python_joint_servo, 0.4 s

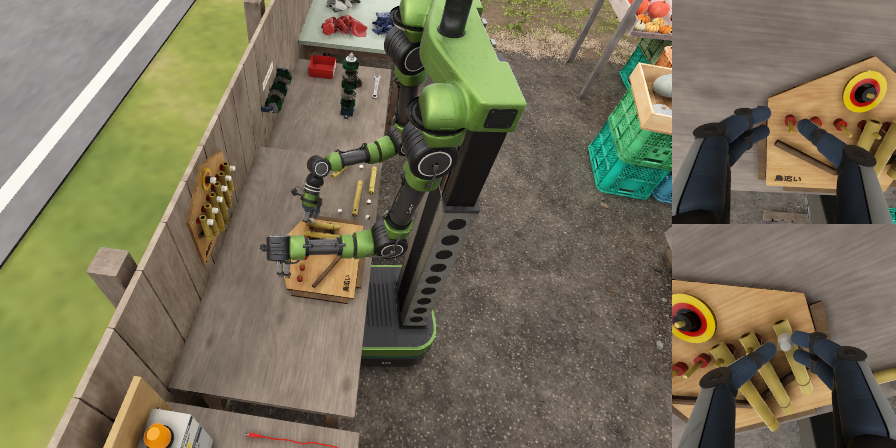R joints -20 -14 104 30 -64 127, 380 -61 879, -1 -1 -100, -41 -91 2, 17, tips 0 -17 145, 12 16 146, -12 17 147. L joints 6 1 94 40 -104 81, 460 194 912, 0 0 -100, -16 -99 0, 29, tips 0 24 145, 12 -23 147, -12 -23 146. Torso joints 773. Base. Camera 346 1009 2225, -4 -61 -79, -100 1 4
right.servo_j([-0.349, -0.242, 1.811, 0.527, -1.115, 2.222])
right.gripper.move(0.017)
right.move_thumb(0.000, -0.017, 0.145)
right.move_index(0.012, 0.016, 0.146)
right.move_middle(-0.012, 0.017, 0.147)
left.servo_j([0.108, 0.024, 1.640, 0.692, -1.813, 1.418])
left.gripper.move(0.029)
left.move_thumb(0.000, 0.024, 0.145)
left.move_index(0.012, -0.023, 0.147)
left.move_middle(-0.012, -0.023, 0.146)
torso.move(0.773)
base.move(0.000, 0.000, 0.000)

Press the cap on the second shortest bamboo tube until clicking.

right.servo_j([-0.337, -0.252, 1.828, 0.550, -1.114, 2.206])
right.gripper.move(0.003)
right.move_thumb(0.000, -0.011, 0.146)
right.move_index(0.012, 0.010, 0.147)
right.move_middle(-0.012, 0.010, 0.147)
left.gripper.move(0.030)
left.move_index(0.012, -0.023, 0.146)
